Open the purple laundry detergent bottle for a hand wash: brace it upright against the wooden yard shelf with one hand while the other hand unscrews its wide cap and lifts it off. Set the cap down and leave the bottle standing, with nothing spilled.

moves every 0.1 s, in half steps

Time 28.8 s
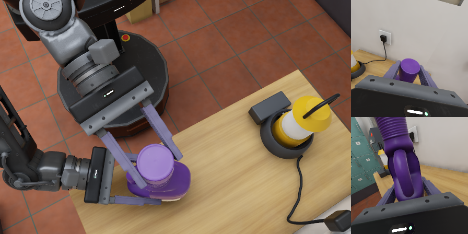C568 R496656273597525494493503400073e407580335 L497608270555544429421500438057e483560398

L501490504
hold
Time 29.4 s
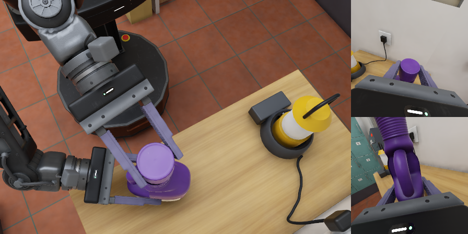C568 R496656273597525494493503400073e407580335 L497607271555544429421500438057e483560398

L522496518
L535496527500498500500e510484520
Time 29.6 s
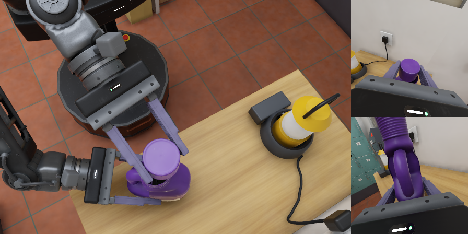C568 R496657273597525494493503400077e407580335 L500607273556544429421500438057e485559400

L550498535500496500500
L564506545500494500500
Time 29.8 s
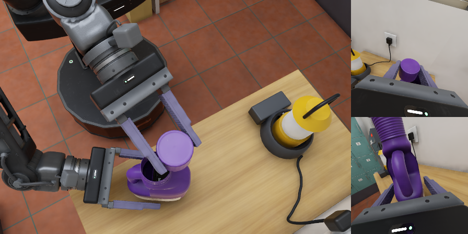C568 R496656273597525494493503400095e407580335 L506607277557544430422500437057e486556403

L575516554500492500500
L575532554500490500500
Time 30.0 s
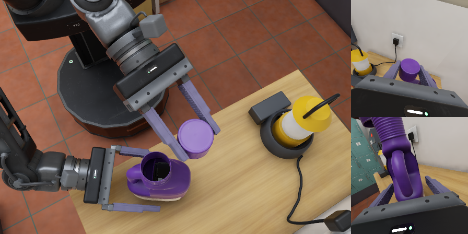C568 R496656273597525494493503400100e407580335 L512609281558543431424500435057e490554407

R499496503 L570550550502488499500
R484494503 L559570541502488499500
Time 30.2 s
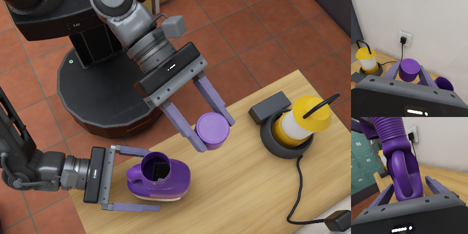C568 R495656273597525494493503400100e407580335 L522616287562544435427500431057e492553409

R468490504 L546582534500488500500
R449484505 L533592525500488500500
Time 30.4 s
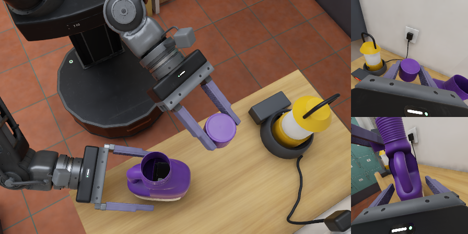C568 R491655274597525494493503400100e406579335 L526626290565544438431500428057e493554407

R439482506 L522596518500488500500
R435482505 L515598514500488500500
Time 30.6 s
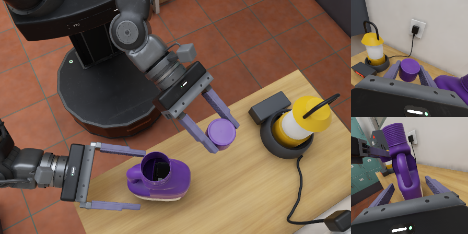C568 R486654274597525494493503400100e402576336 L528634291567544440433500426057e492558403

R433482506 L510598512500492500500
R433480506 L507590508500494500500
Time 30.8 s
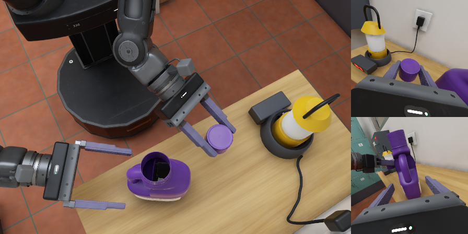C568 R478652274597525494493503400100e398574337 L529645292569544442436500423057e491562397

R437480507 L504580505
R447484506 L501568502
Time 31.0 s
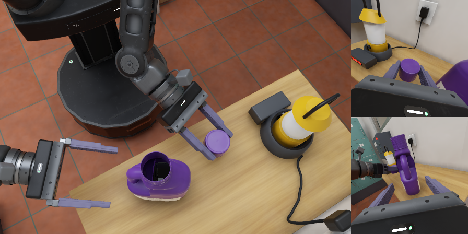C568 R469649275597525494493503400100e395572338 L530657293570544444437501422057e491567393

R462486505e468494504 L501558502
R480494504 L501546504
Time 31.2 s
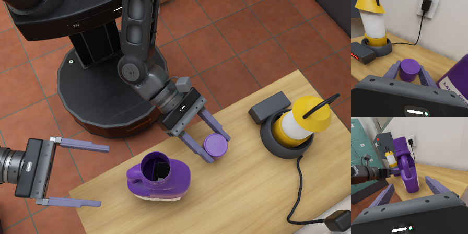C568 R466649275597525494493503400100e392571339 L530661293570544444437501422057e490570389

R494496502 L501536504
L501524504
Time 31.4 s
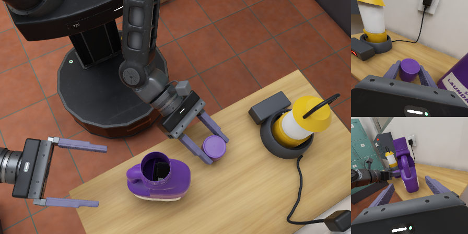C568 R465648275597525494493503400100e391571339 L530667293570544443437501422057e490573388

L501514502
L501504502
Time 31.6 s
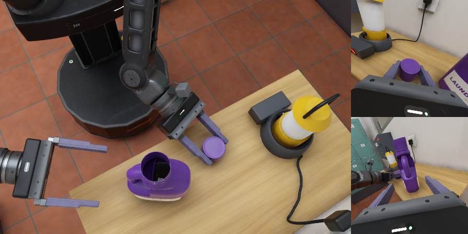C568 R466648275597525494493503400100e391571339 L530668293570544443437500422057e490574387

hold
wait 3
R501496504
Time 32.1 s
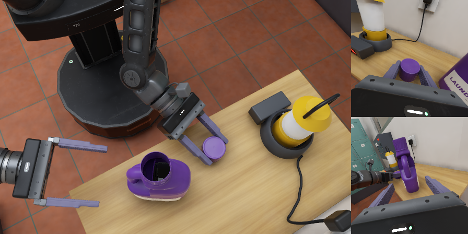C568 R466648275597525494493503400100e391571339 L530668293570544443437500423057e490574387

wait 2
R501498504
hold
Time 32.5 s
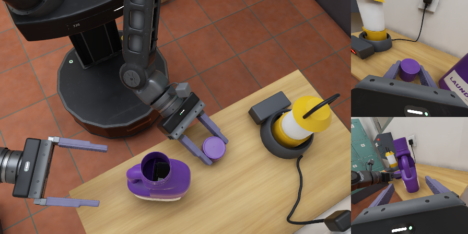C568 R466648276597525494493504400100e391571339 L530668293570544443437500423057e490574387

L499500503500500500519
hold
hold
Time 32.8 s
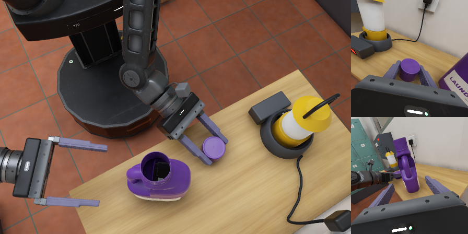C568 R466648276597525494493503400100e391571339 L530668293570544443437500422057e490574387

hold
L501498502
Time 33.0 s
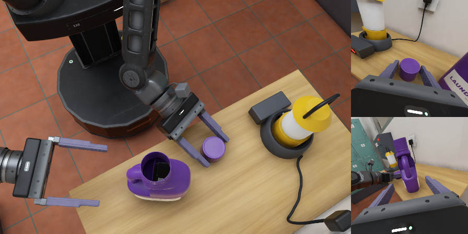C568 R466648276597525494493504400100e391571339 L530668293570544443437501423074e490574387

hold
L499496504498500501516
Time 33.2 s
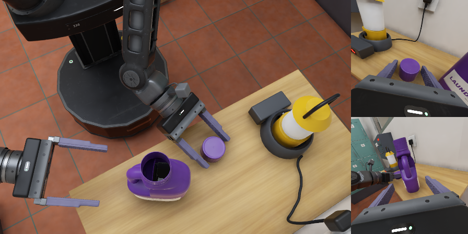C568 R466648276597525494493503400100e391571339 L530668293570544443437500423080e490574387

L488488514
L472478525
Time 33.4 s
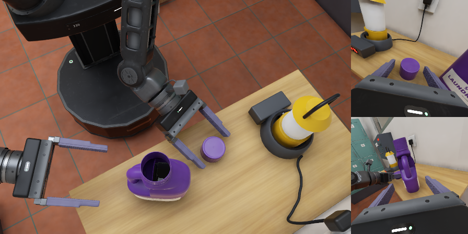C568 R466648275597525494493504400100e391571339 L529667294570544443437500423092e490573387

L461466535
L455460539
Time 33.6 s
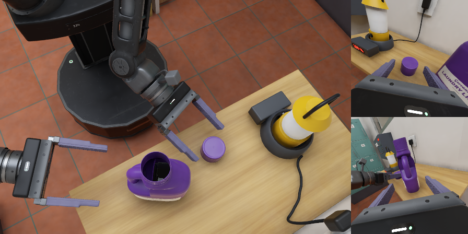C568 R466648276597525494493504400100e391571339 L524664297570544443437500423092e489569390

L455454539
L459452538
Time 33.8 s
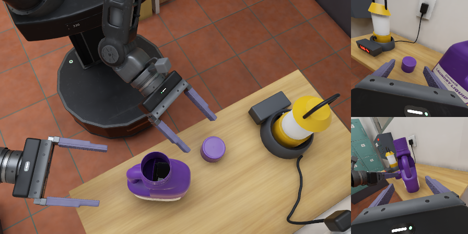C568 R466648276597525494493504400100e391571339 L519659301569544443436500423092e487565394

L466454531
L474462523
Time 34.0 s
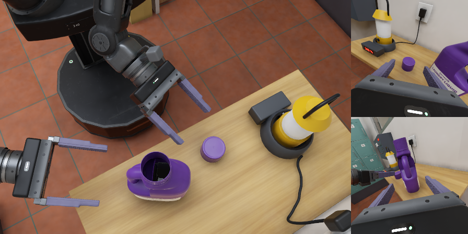C568 R466648276597525494493503400100e391571339 L514653305569544443436500423092e486561398

L486478515
hold
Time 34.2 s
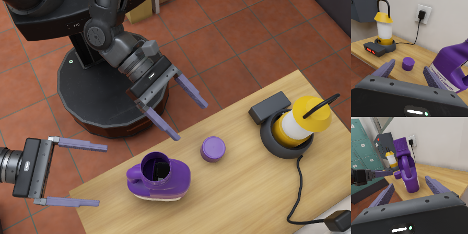C568 R466648276597525494493503400100e391571339 L513651306569544443437500423092e486559399

hold
hold
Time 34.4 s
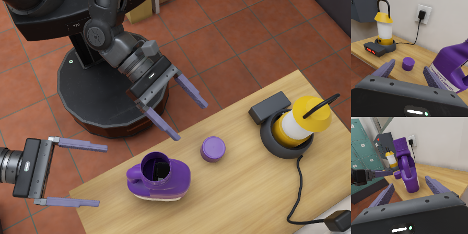C568 R466648275597525494493504400100e391571339 L513651306570544443437500423092e486559399

hold
hold
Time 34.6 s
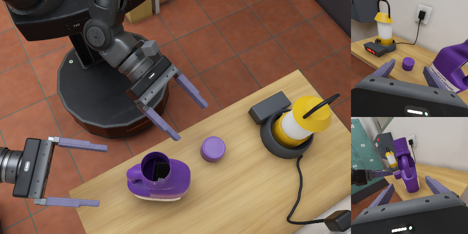C568 R466648276597525494493503400100e391571339 L513651306570544443437500423092e486559399

hold
hold
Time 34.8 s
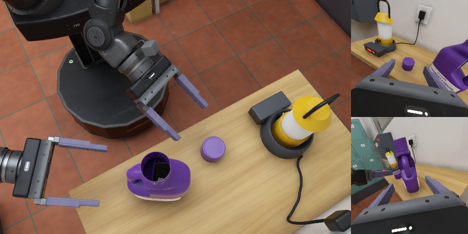C568 R466648276597525494493503400100e391571339 L513651306570544443437500423092e486559399

hold
hold
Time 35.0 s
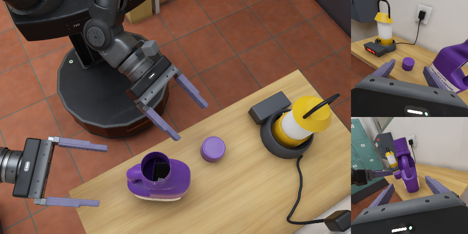C568 R466648276597525494493503400100e391571339 L513651306570544443437500423092e486559399

done
